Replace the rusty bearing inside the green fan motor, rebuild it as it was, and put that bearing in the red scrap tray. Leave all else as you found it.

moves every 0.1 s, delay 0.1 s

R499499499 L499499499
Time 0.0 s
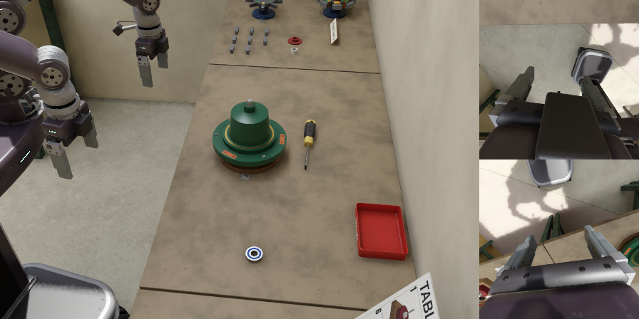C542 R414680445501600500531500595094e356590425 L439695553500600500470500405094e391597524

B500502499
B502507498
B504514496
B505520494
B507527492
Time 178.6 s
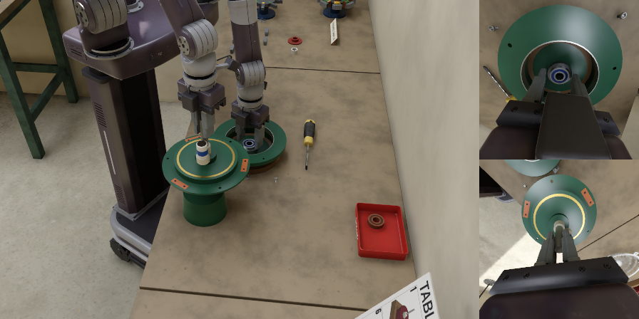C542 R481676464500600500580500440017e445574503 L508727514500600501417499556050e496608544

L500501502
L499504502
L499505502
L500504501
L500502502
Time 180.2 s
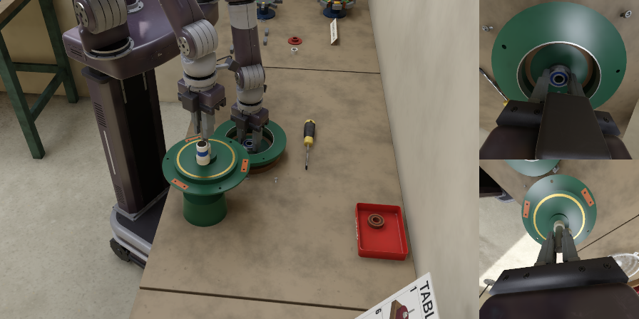C542 R481676464500600500580500440017e445574503 L508730515500600501418499557038e496610543

hold
L499499502500499500500
hold
L499497502
L499485502
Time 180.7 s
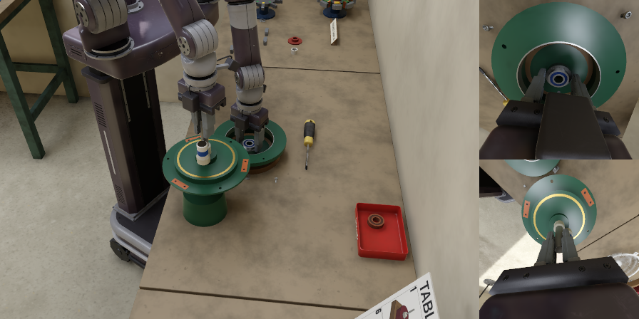C542 R481676464500600500580500440017e445574503 L508729515500600501417500556052e496609544

L500471502500500500512
L503463504
L506463506500498500500
L510473509500485500500
R501493504 L515483512500470500500
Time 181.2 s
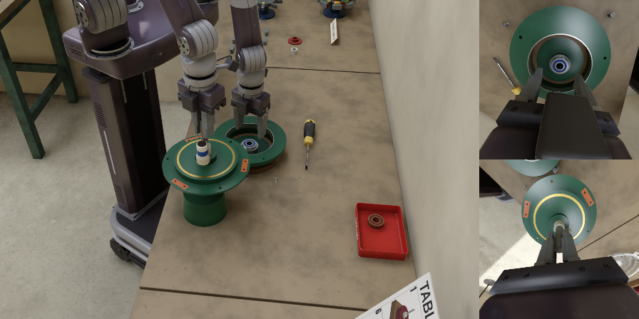C542 R481676464500600500580500440017e445574503 L510714516500600501415500552064e496596550

R506492514 L519490515500463500500
R512492525 L523493517500462499500
R516491533 L524494518500462499500
R517492536500499500500 L523494518500462500500
R517491537 L523494518500462500500
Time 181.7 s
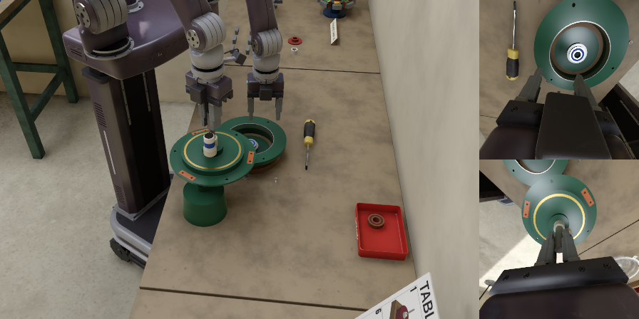C542 R487676474501600500580500440017e447572509 L521710524500600501401500486064e503592556

R517492537 L523495517500462499500
R517492536 L522495517500462499500
R517492535 L522494517500462499500
R517492536 L523494518500462499500
R517492536500499500500 L523495518500463500500
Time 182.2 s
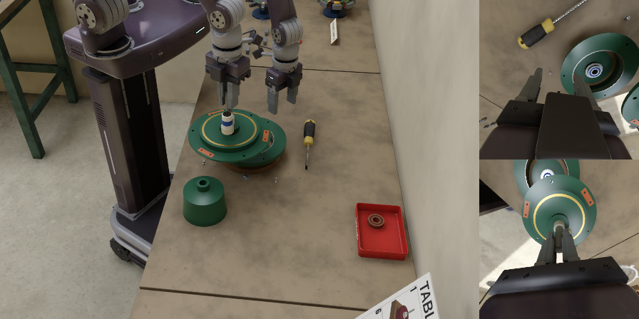C542 R496675493501600500580500440017e451571518 L534707533500600500436501423064e511591563

R517492536 L523495518500462500500
R517493535 L523494517500462499500
R516494533 L523494516501463499500
R514496529 L522494517501462499500
R509502519 L522495517500462499500
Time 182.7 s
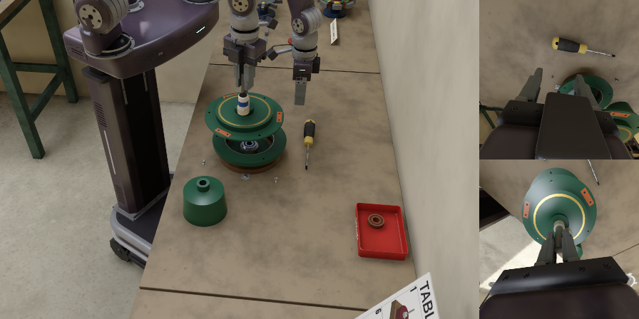C542 R506675512500600500581500441017e455572526 L547705542500600501502501400064e517590569

R503508509 L522494516500462499500
R499511502 L522495516500463499500
R498512500 L522494516500462499500
R498511501 L522494516500462499500
R499511501 L523494517500462499500
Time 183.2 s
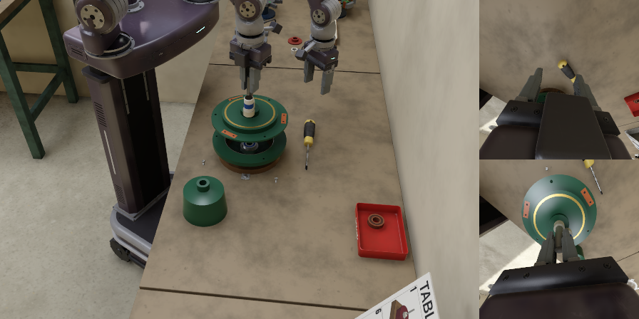C542 R508683515501600500581500441017e460576526 L560702551500600501568500427064e524591576

R498511501 L523494517500462500500
R498509500 L522495517500462500500
R498503500 L522495517501462499500
L520495515501464499500
L513500510500470499500
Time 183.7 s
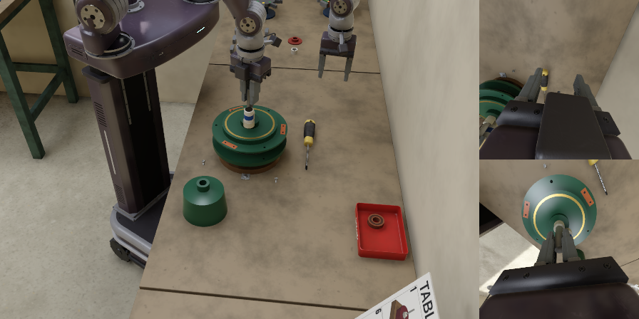C542 R508691515500600500581500441017e464580525 L573700560500600501600500490064e529593582

L506506506500477499500
L501504502500488499500
L499501501500496499500
L498499500
hold
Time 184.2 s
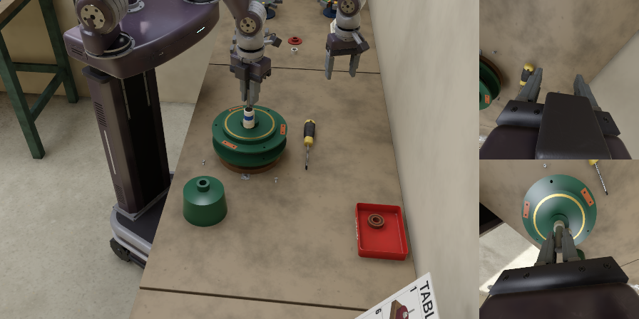C542 R508691515500600500581500441017e464580525 L576702562500600501598500519064e531595583

R499493501
hold
L498498500
R498494500 L497498500
hold
R498493500
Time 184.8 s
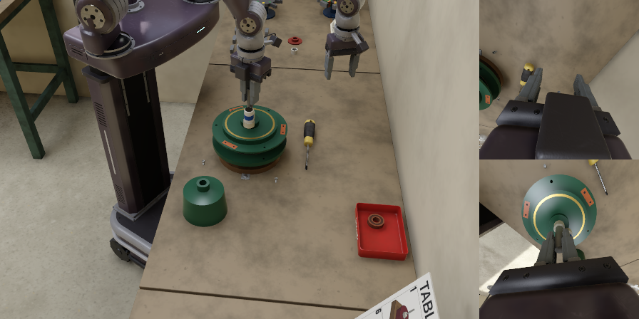C542 R508691515500600500581500441017e464580525 L576702562500600501598499518064e531594583

hold
hold
R499496500
R498499500
R498501500499501500500
R498501501
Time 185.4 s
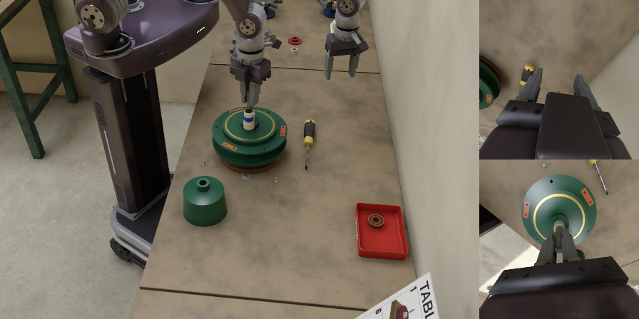C542 R508693515500600500580499440017e465581525 L576702562500600501598499518064e531594583

R499500501
R499499501
R498499500
R498498501
hold
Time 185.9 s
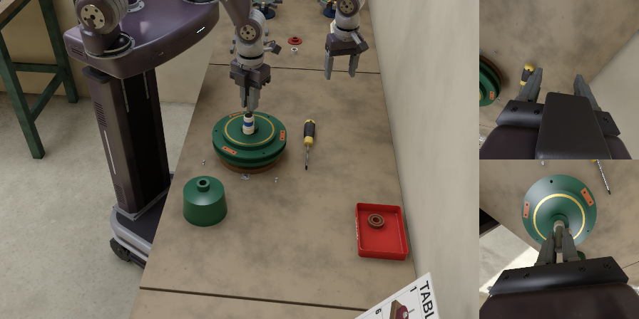C542 R508696515500600500580500440017e466583524 L576702562500600501598499518064e531594583

hold
R499493500
hold
hold
hold
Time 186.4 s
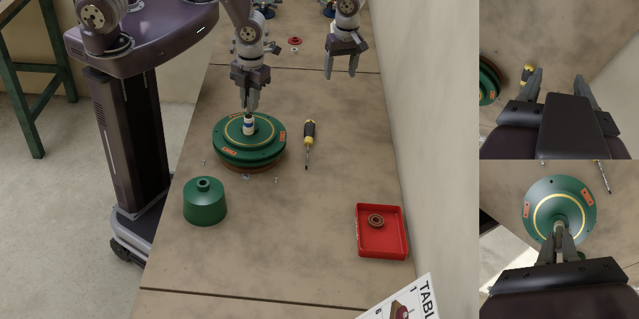C542 R508696515500600500580499440017e466583524 L576702562500600501598499518064e531594583

hold
hold
hold
R498493500
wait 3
R499495501
R499496501
R498497501
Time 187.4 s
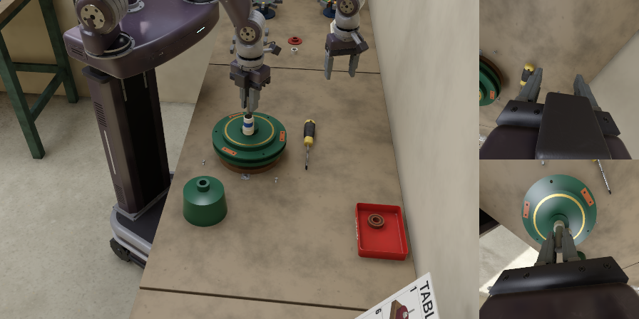C542 R508697515500600500580499440017e467583524 L576702562500600501598499518064e531594583

R498496500
R498496500
R499496500
hold
hold
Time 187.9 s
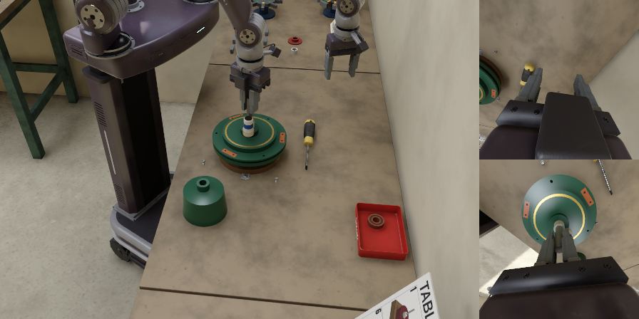C542 R508698515500600500580500440017e467584524 L576702562500600501598499518064e531594583

hold
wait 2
R498494501
R498495501
R498496500
R498496500
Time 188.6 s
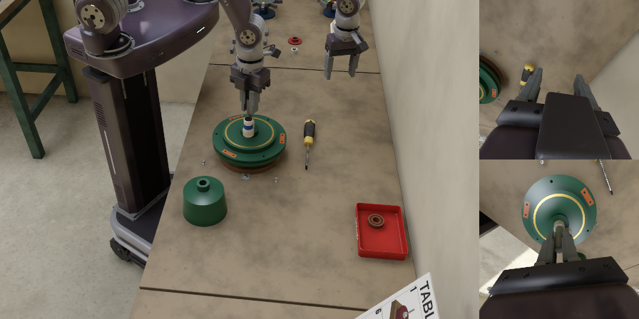C542 R508699515501600500580499440017e468585524 L576702562500600501598499518064e531594583

R498496500
R498496500
R498496500
R498497500 L498499500
hold
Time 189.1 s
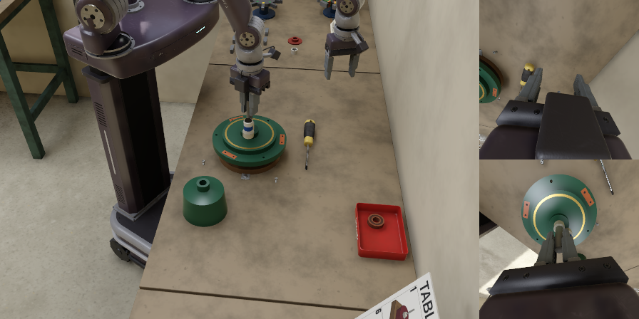C542 R508700515501600500580499440017e468585524 L576702562500600501598499518064e531594582

hold
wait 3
R499501500500499500520
hold
R498501500500500500500
hold
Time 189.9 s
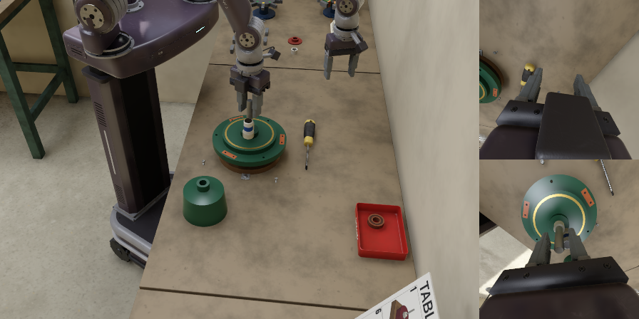C542 R508700515501600500580499441037e468586524 L575702562500600501598499518064e531595582

R498492500
R498478501
R501470505
R505470511
R511479521
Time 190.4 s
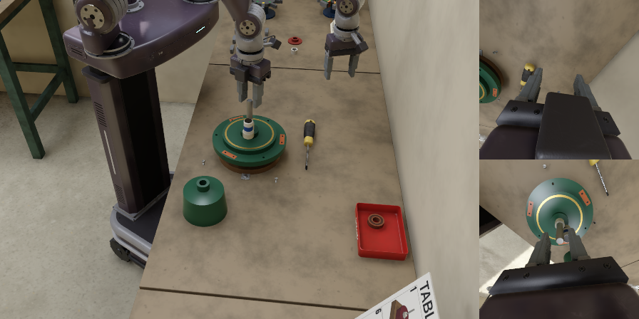C542 R509689518501600500580499440037e464579526 L575702562500600501598499518064e531595582

R519493533
R523508539500500500492
R521522538
R518532533
R516538529
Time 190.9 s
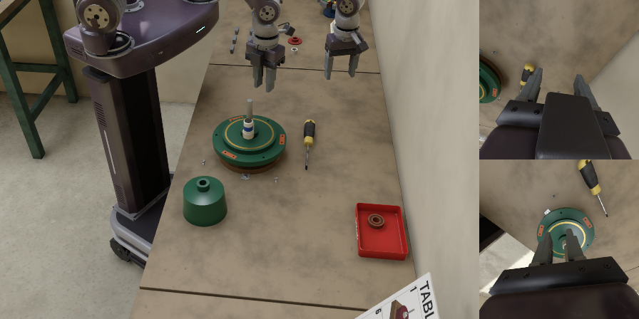C542 R520696536500600499580499440029e473587536 L576702562500600501598499518064e531595582

R514541525
R512540521
R507540515
R503539507
R500536501
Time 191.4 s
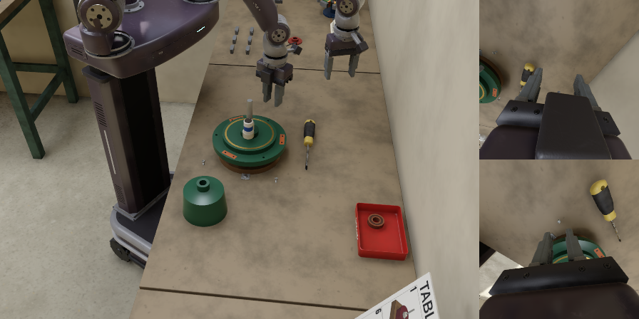C542 R525718546500600500580500440029e483605542 L576702562500600501598499518064e531595582

R499533499
R498525499
R498511500500499500500
R498502500
hold
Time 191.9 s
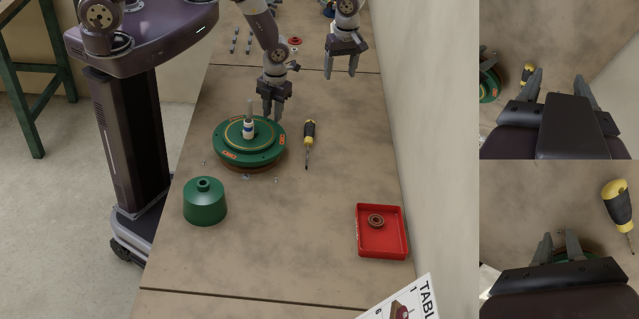C542 R526728546500600500581500441029e486614542 L576702562500600501598499518064e531595582

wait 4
R499499499
hold
hold
R499500500
hold
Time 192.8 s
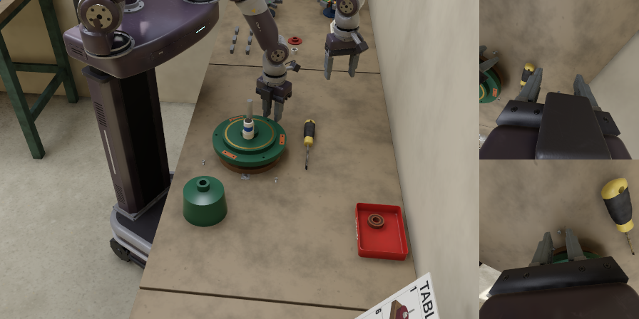C542 R525728546500600500581500441029e486614542 L576702562500600501598499518064e531595582

R499500500500500500492
R499505500
R499512500
R499513499
R499510499
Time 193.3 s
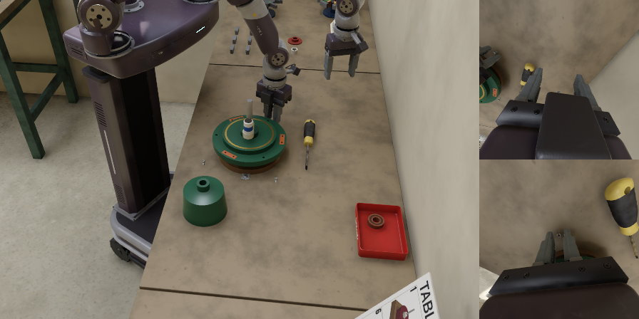C542 R526733546500600500581500441021e487618542 L576702562500600501598499518064e531595582

R499505500
R499501500500500499480
hold
hold
hold
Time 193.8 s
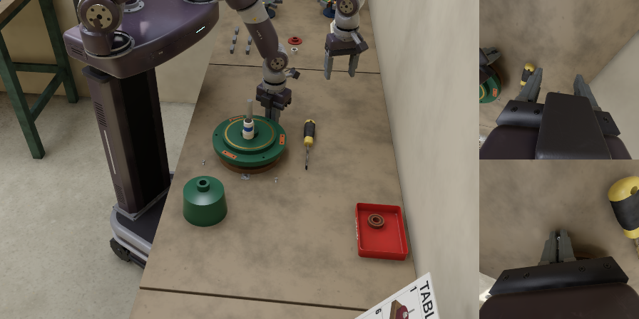C542 R526734546501600500581499441008e487619542 L576702562500600501598499518064e531595582

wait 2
R498484500
R498468500
R498459500
R498457498
R495466489
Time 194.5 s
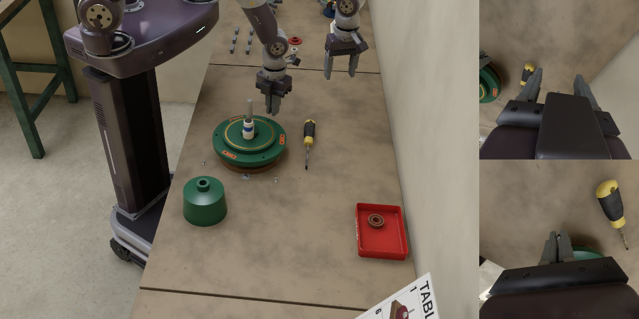C542 R526719546501600500581499441008e483606542 L575702562500600501598500518064e531595582

R491478478
R489490473
R490497475
R494499485
R497500495
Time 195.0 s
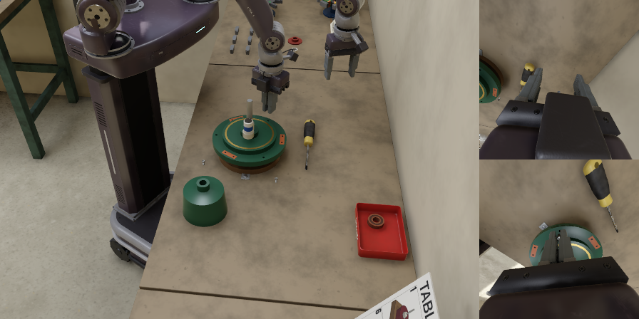C542 R522713534501600500581499441008e480600535 L576702562500600501598499518064e531595582

hold
R499499500
hold
hold
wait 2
R499503500
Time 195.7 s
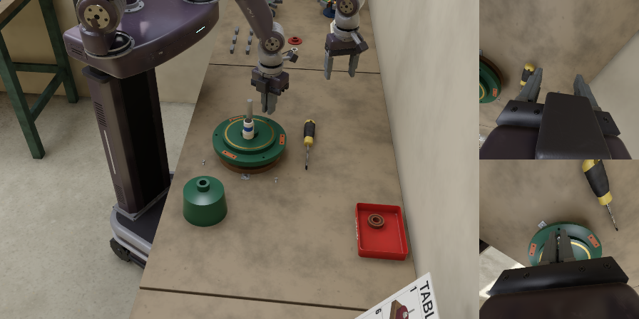C542 R522713534501600500581499441008e480600535 L576702562500600501598499518064e531595582

R499507501
R499509500
R499508500
R498506500
R499504500
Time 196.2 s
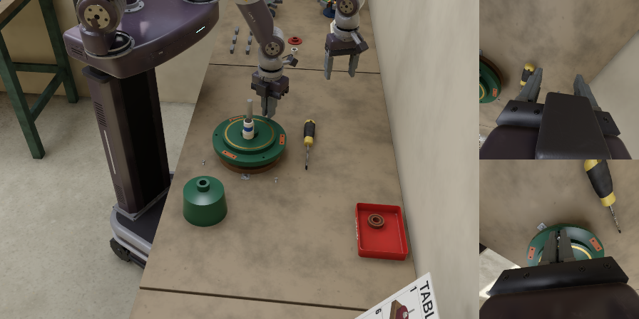C542 R522717534500600500581500441008e482603535 L576702562500600501598499518064e531595582

R499504500
R499503500
R498503500
R498503500
R498502500
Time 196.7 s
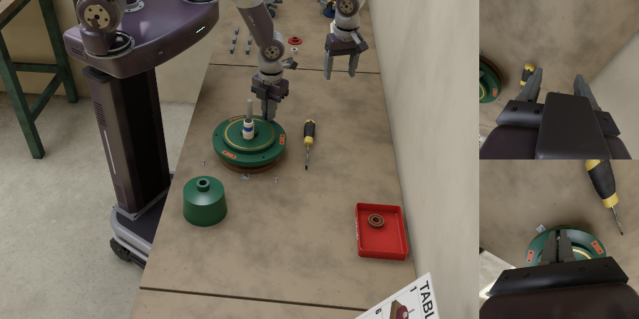C542 R522720534501600500581499441008e483605535 L576702562500600501598499518064e531595582

R498502500
R499502500
R499502500
hold
hold
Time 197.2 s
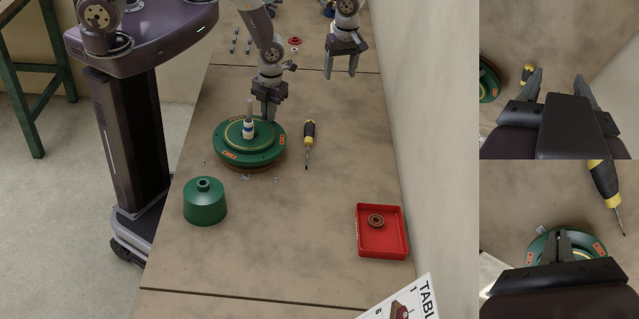C542 R522721534501600500581499441008e483606535 L576702562500600501598499518064e531595582

R499499500500500500514
hold
hold
hold
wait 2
R498498500500500500506
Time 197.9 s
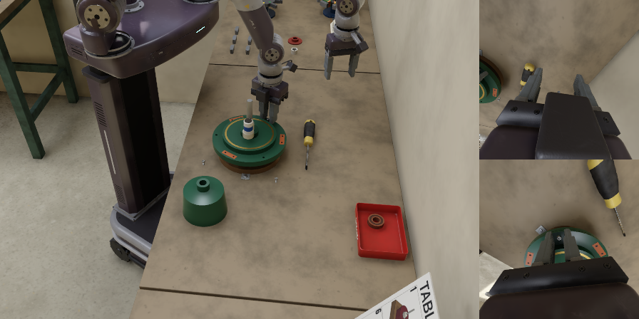C542 R522721535500600500581499441022e483606535 L576702562500600501598499518064e531595582

R498489500
R498479500500499500500
R494472502500493500500
R488471505500485500500
R478482510500472500500
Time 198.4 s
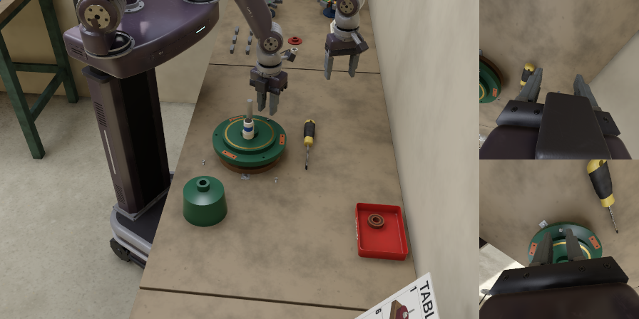C542 R519711536501600500587499451028e478597536 L576702562500600501598500518064e531595582

R470494513501459501500
R466499510501454501500
R463499505500453500500
R459499497500452500500
R458500488500453501500
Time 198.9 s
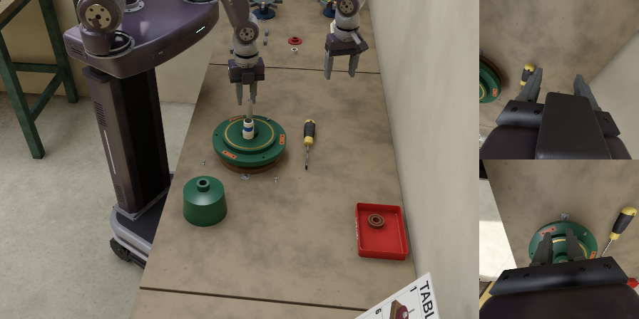C542 R501709539501600500595499532028e470589538 L576702562500600501598500518064e531595582

R461500479500456501500
R465500473500459501500
R471500470500465501500
R475499466500468500500
R477499460500471500500
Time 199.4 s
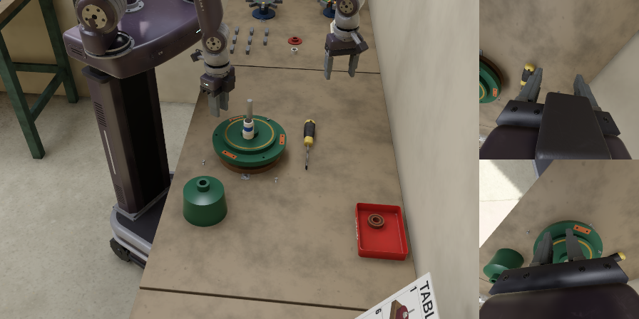C542 R484709524501600500549499587028e464585527 L576702562500600501598500518064e531595582

R477501454500473501500
R479506454499476500500
R483512459499480500500
R490524475499488500500
R496535491e512532486 Le500500500
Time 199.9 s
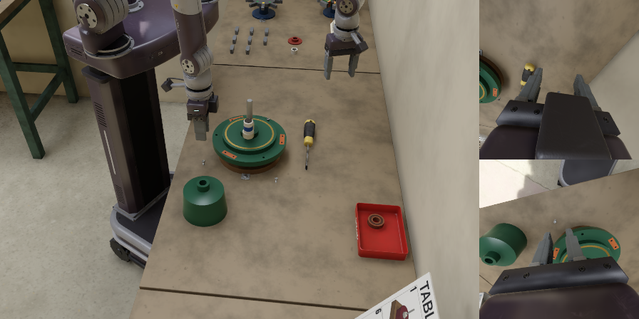C542 R475715503501600501511499599028e461590510 L575702562501600501598499518064e531595582

R499537498
R499532500
R498519500e500520500 Le501500500
Re495507502
hold
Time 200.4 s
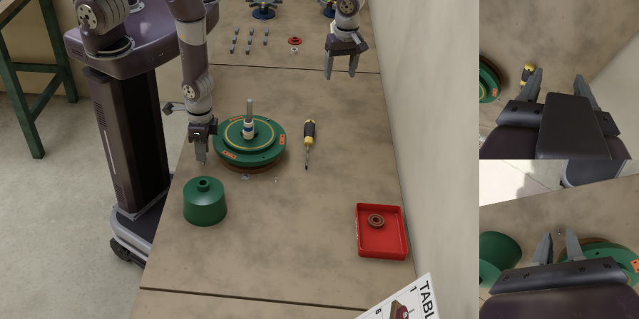C542 R475729503501600500511500599028e464603508 L575702562500600501598500518064e531594582

hold
hold
R500500500
hold
R499503500500500500492
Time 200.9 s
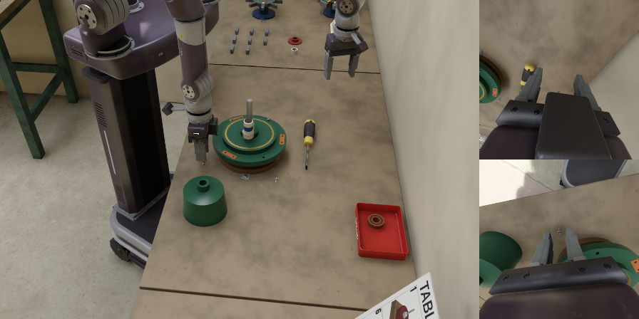C542 R475729503501600500511500599028e464603508 L576702562500600501598499518064e531594582

R499510500
R500513500
R499512501
R499508500
hold
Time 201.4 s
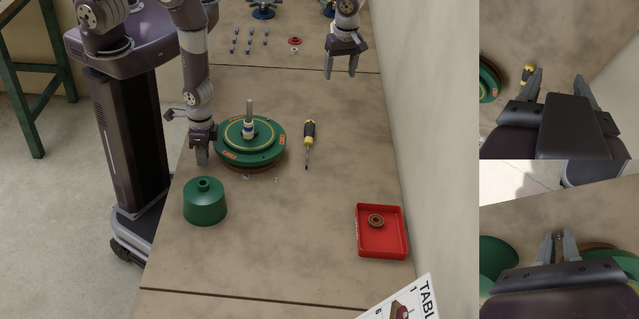C542 R475735503500600500511500599020e466608508 L576702562500600501598499518064e531594582

R499499500500500500480
R499499501
hold
hold
hold
hold
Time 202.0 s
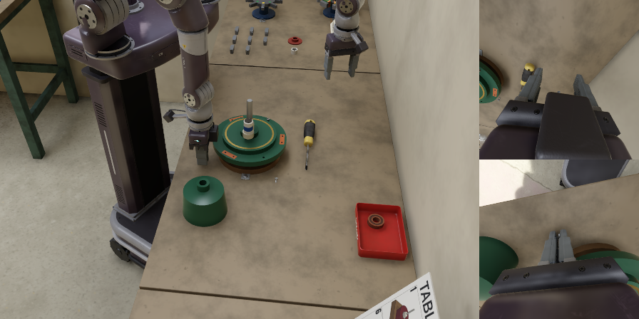C542 R475735503500600500511500599008e466608507 L575702562500600501598499518064e531594582

hold
hold
R500499500
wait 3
R499486501
R499472501
R499463500e485468508
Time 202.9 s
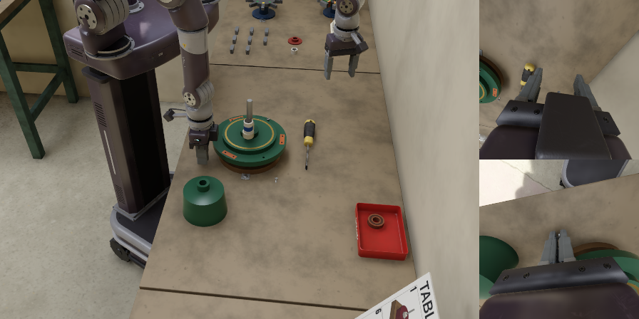C542 R475730503501600500511500599008e464603509 L576702562500600501598499518064e531594582

R500460501e480467512
R504465508e487472514 Le501501499
R508474515
R513486522
R516496526
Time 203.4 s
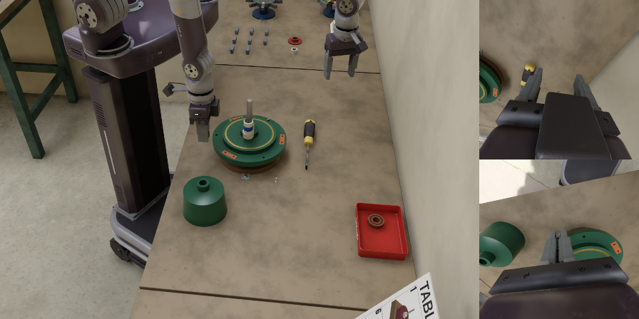C542 R478713507500600500511500599008e459590517 L575702562500600501598499518064e531594582

R516500527
R514500523
R507500514
hold
R499500501
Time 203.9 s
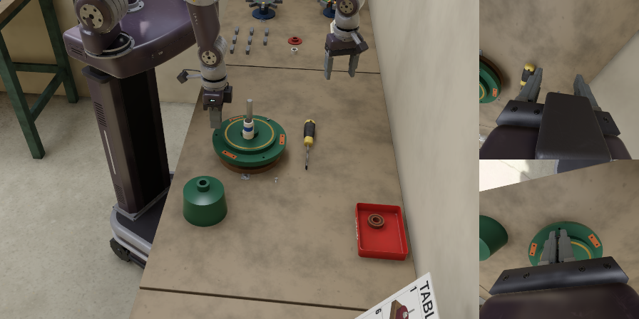C542 R484713518500600500511500599008e462590523 L576702562500600501598499518064e531594582

hold
hold
R499499500
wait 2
R498503500
R497507499
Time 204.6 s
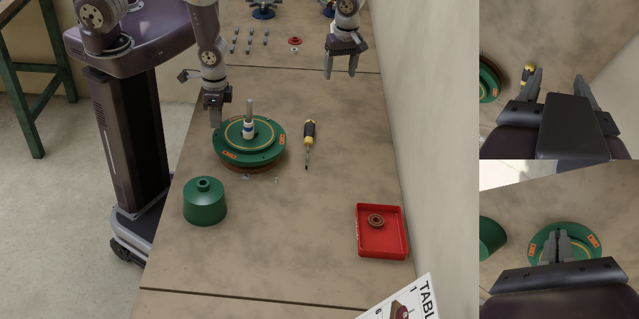C542 R484714518500600500511500599008e463591523 L575702562500600501598499518064e531594582

R498508499
R499508500
R499507500
R499505500
R498504500
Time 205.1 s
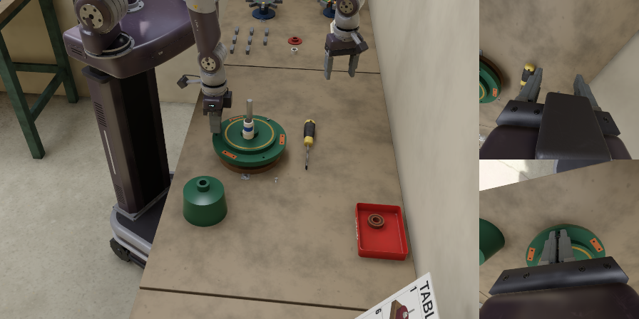C542 R484718518500600500511500599008e465594522 L576702562500600501598499518064e531594582

R498503500
R499503500
R500502501
R500502501
R499502500
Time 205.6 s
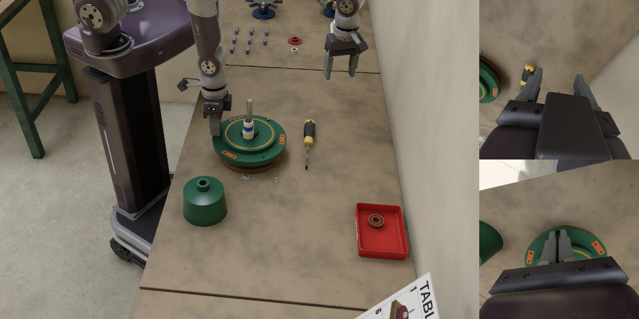C542 R484720518500600500511500599008e466596522 L576702562500600501598499518064e531594582

R498503500
R499502500
R499501500
hold
hold
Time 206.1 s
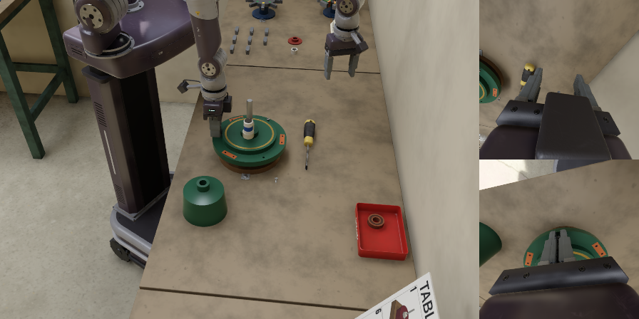C542 R484721518500600500511500599008e466597522 L576702562500600501598499518064e531594582

R499500500500500500514
hold
hold
hold
hold
hold
